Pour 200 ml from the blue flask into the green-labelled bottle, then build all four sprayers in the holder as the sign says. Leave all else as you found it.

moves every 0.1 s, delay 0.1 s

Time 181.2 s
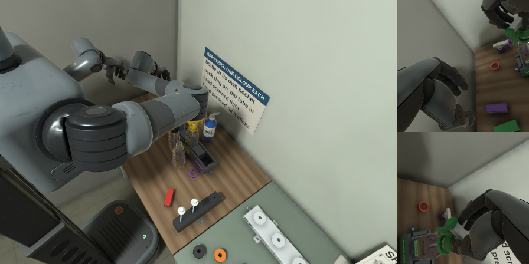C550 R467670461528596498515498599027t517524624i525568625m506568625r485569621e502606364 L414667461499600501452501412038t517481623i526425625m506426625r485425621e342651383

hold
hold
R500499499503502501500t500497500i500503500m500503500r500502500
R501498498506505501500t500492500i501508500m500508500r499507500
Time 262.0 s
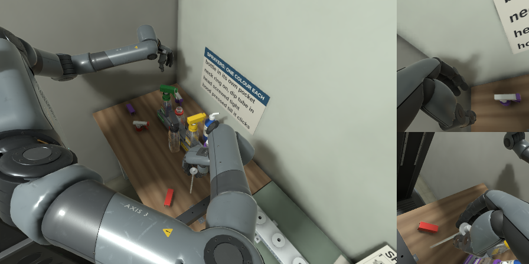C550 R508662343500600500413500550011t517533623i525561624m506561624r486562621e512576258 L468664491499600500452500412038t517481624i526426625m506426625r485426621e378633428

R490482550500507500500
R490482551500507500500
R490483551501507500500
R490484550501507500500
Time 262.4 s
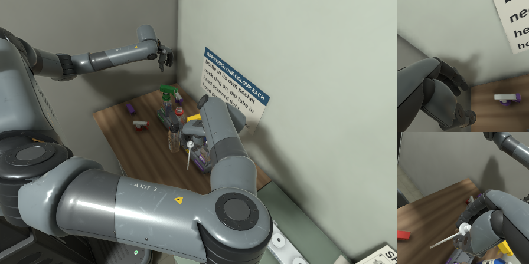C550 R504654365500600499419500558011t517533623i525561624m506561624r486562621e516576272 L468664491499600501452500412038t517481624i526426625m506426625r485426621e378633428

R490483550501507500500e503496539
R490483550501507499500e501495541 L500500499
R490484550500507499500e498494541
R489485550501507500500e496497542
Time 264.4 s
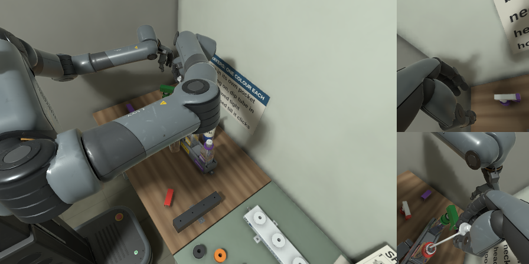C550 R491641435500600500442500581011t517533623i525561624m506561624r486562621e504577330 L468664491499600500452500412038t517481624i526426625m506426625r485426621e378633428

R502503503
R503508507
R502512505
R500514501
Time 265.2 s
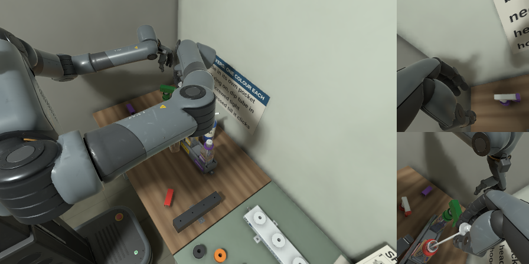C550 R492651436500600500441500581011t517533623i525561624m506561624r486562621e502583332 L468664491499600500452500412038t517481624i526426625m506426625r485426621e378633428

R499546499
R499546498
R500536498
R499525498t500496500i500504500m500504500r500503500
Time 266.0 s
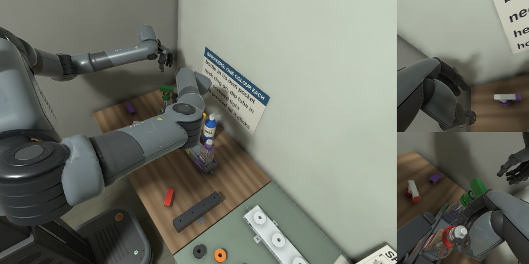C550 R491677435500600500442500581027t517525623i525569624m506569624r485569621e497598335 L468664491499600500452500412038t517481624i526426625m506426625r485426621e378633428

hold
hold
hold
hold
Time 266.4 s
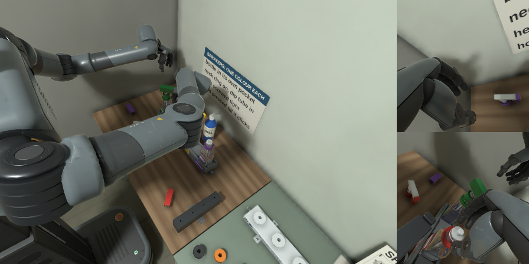C550 R491677435500600500442500581033t517522623i526572624m506571624r485571621e497598335 L468664491499600500452500412038t517481624i526426625m506426625r485426621e378633428

hold
hold
hold
hold
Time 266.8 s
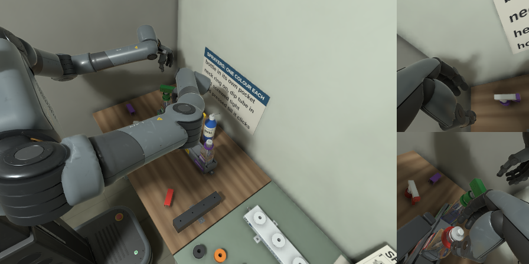C550 R491677435500600500442500581033t517522623i526572624m506571624r485571621e497598335 L468664491499600500452500412038t517481624i526426625m506426625r485426621e378633428

hold
hold
R500491499
R500480500e507484497
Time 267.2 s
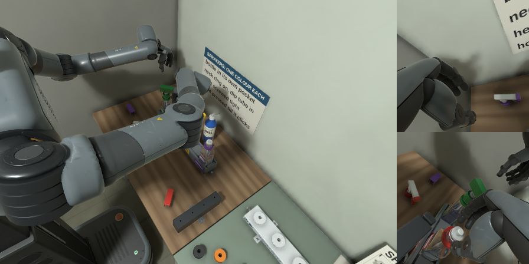C550 R491677435500600500442500581033t517522623i526572624m506571624r485571621e497598335 L468664491499600500452500412038t517481624i526426625m506426625r485426621e378633428

R501469500e509477496
R500465500
R500469499
R500479499
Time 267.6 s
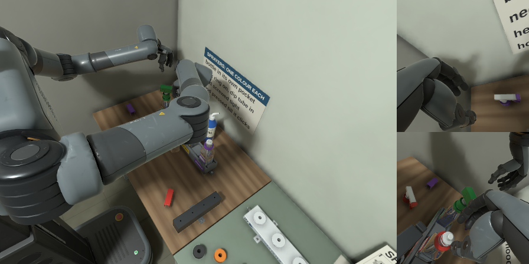C550 R492665435501600500442500581033t517522623i526572624m506571624r485571621e500590333 L468664491499600500452500412038t517481624i526426625m506426625r485426621e378633428

R500488500
hold
hold
hold
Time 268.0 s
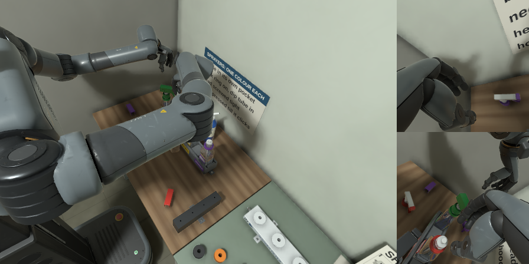C550 R491659435500600500442500581033t517522623i526572624m506571624r485571621e502587332 L468664491499600500452500412038t517481624i526426625m506426625r485426621e378633428

hold
R499501499
R495503497499500501500
R490506494498500503500e502509496
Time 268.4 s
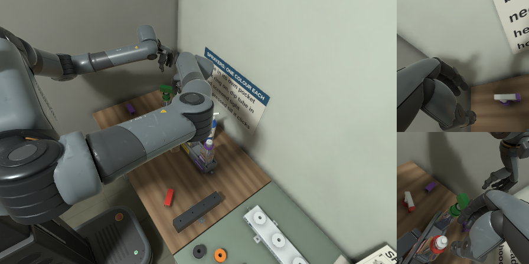C550 R491660435500600500442500581033t517522623i526572624m506571624r485571621e502587332 L468664491499600500452500412038t517481624i526426625m506426625r485426621e378633428

R484508492498500505500e503517493
R481509489498500506500e504523490
R479508487497500506500e503527487
R478507485498501506500e503532484
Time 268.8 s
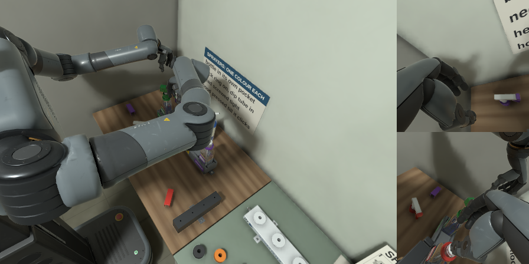C550 R485663432494600497442499581033t517522623i526572624m506571624r485571621e503593329 L468664491499600500452500412038t517481624i526426625m506426625r485426621e378633428

R481504485498502507500e501534480
R486501484499504507500e499537477
R493497482500507506500e498540473
R502494481500510505500e494542469
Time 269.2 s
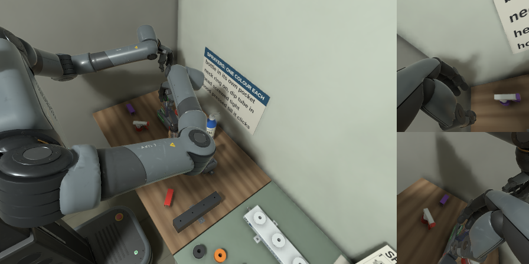C550 R476665425484599495444495583033t517522623i526572624m506571624r485571621e503608321 L468664491499600500452500412038t517481624i526426625m506426625r485426621e378633428

R513492479500514503500e490542467
R524491475500518502500e487540463
R534492470500521501500e484538460
R544493463499525500500e481536458
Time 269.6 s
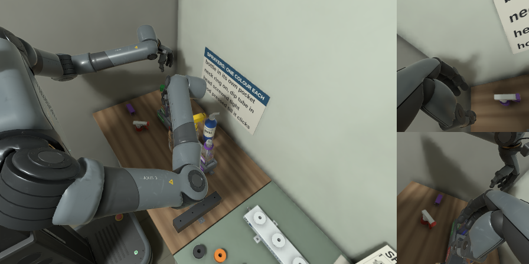C550 R481662416478598499463492593033t517522623i526572624m506571624r485571621e499626306 L468664491499600500452500412038t517481624i526426625m506426625r485426621e378633428

R552494455498528499500e478532458
R556496447497531497500e475528457
R556498439496532496500e473524458
R555498432495532496500e472519460
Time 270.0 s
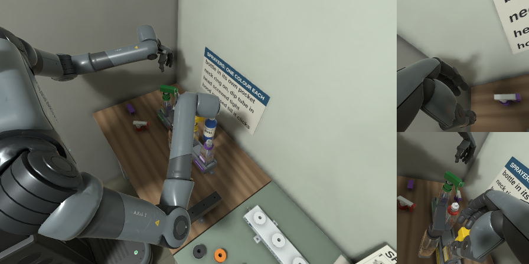C550 R502659397481598507503494600033t517522623i526572624m506571624r485571621e490640287 L468664491499600500452500412038t517481624i526426625m506426625r485426621e378633428

R550497429494532496500e473514462
R543497428494531495500e474510465
R536496429494529495500e475508468
R529495433494526495500e478505472
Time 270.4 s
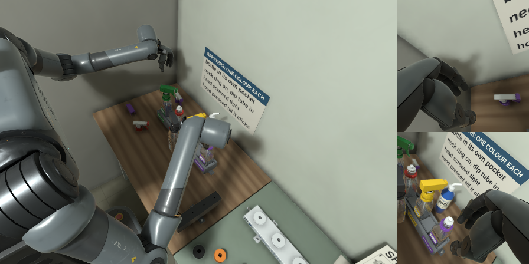C550 R524658367490599507549499587033t517522623i526572624m506571624r485571621e478647271 L468664491499600500452500412038t517481624i526426625m506426625r485426621e378633428

R521494443494521496500e482502478
R515494453495517496500e485500483
R510495466496513497500
R505497479497508498500
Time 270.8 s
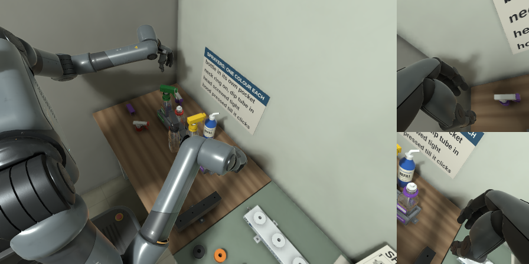C550 R535655341498600502576500565033t517522623i526572624m506571624r485571621e469648260 L468664491499600500452500412038t517481624i526426625m506426625r485426621e378633428

R502499490499504499500
hold
R500500501
hold
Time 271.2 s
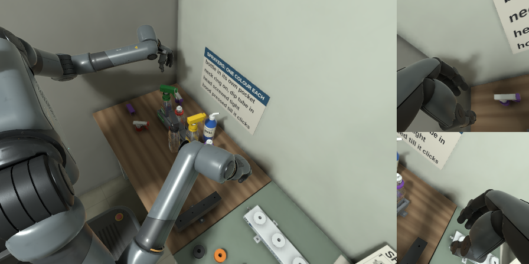C550 R536654334500600501581500559033t517522623i526572624m506571624r485571621e466648258 L468664491499600500452500412038t517481624i526426625m506426625r485426621e378633428

hold
L493500495t500498500i500502500m500501500r500504500
L485500489t500492499i500504499m500503499
L477500483t500497500i500503500m500503500r500502500
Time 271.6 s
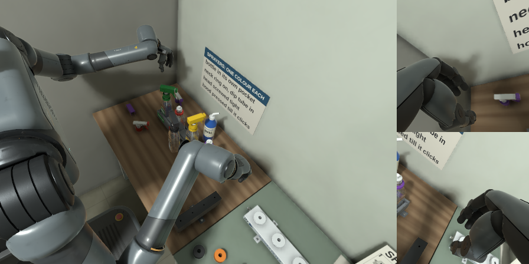C550 R536654335500600500581500559033t517522623i526572624m506571624r485571621e467648258 L467664490499600500452500412038t517480624i526426625m506426625r485427621e377633428

L471499479t500495499i500503499m500502499r500501500
L468499477t501489498i499507499m500504499
L470500478t500501500i500501500m500501500
L477500482
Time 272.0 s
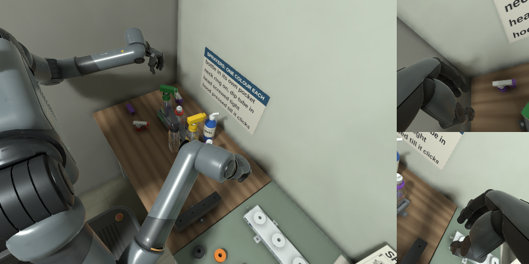C550 R536654335500600500581500559033t517522623i526572624m506571624r485571621e467648258 L456664482499600501452501412025t517473623i525432624m506429624r485430621e364636423

L484500487i500497501
L491500494
Li500499500
hold
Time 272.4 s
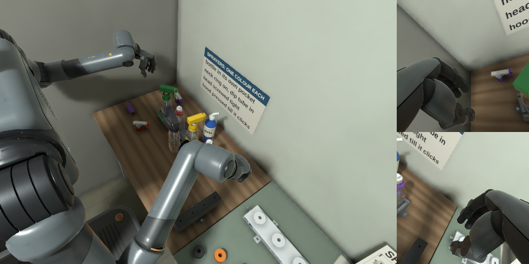C550 R536654335500600500581500559033t517522623i526572624m506571624r485571621e467648258 L448664476499600501452500412030t517476623i526430625m506430624r485430621e356637419

hold
hold
B500500499
B503500490
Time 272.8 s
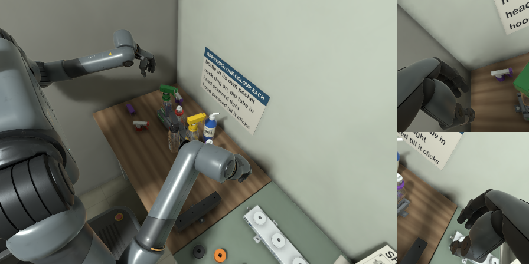C550 R536654335500600500581500559033t517522623i526572624m506571624r485571621e467648258 L448664476499600500452500412030t517477623i526430625m506430624r485430621e356637419

B509500473
R501501499 L503501500 B515499454
R504502499 B519499442
L505501499 B520499441
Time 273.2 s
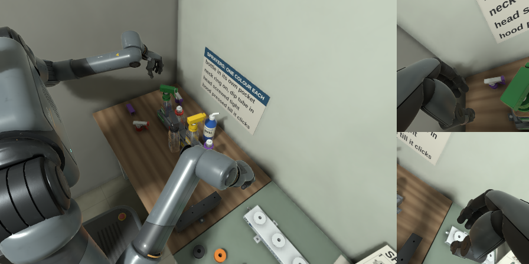C550 R539654326500600500585500553033t517522623i526572624m506571624r485571621e465648255 L462664474500600500446500416030t517477623i526430625m506430624r485430621e366637424

B519499447
B515499458
L496499500 B508500476
R497498501
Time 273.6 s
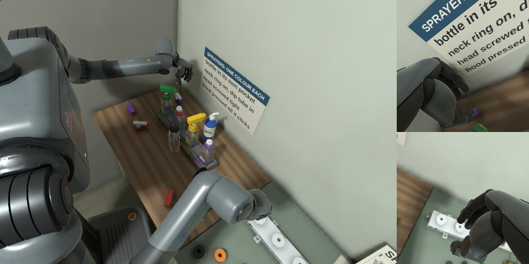C550 R547655306500600500592500538033t517522623i526572624m506571624r485571621e460648248 L495664464499600501433500426030t517477623i526430625m506430624r485430621e391637431

R497498502 L496499501
hold
hold
hold
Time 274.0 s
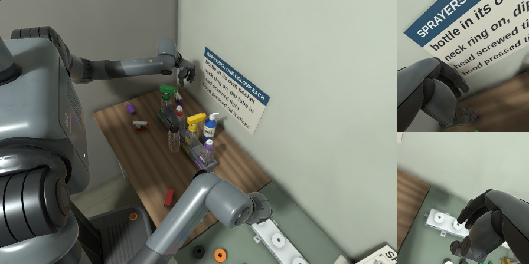C550 R546654306500600500593500538033t517522623i526572624m506571624r485571621e460648248 L495664464499600501432500427030t517477623i526430625m506430624r485430621e393637431

L501500500
hold
hold
hold
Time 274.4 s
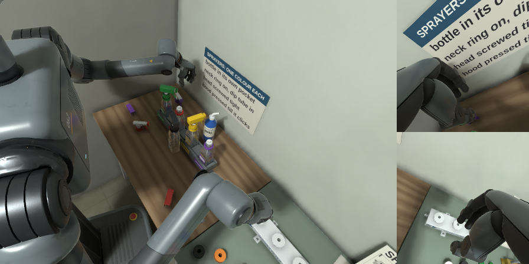C550 R547654305500600500593500538033t517522623i526572624m506571624r485571621e460648248 L496664464499600501432500427030t517477623i526430625m506430624r485430621e392637431

hold
L498496507500503500500t500504500i500496500m500496500r500496500
L494494516500507500500
L489501529500512500500
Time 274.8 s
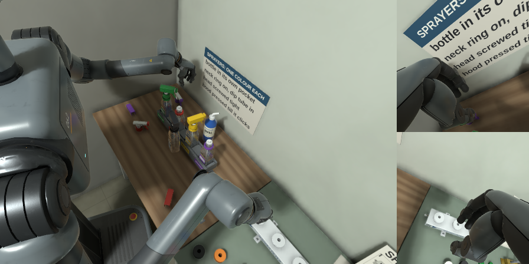C550 R546654305500600500593500537033t517522623i526572624m506571624r485571621e460648248 L496663465499600501431500428032t517477623i526429625m506429625r485429621e392637432

L486511538500515500500
L485518542500516500500
L486522541500516499500
L487528538500516499500
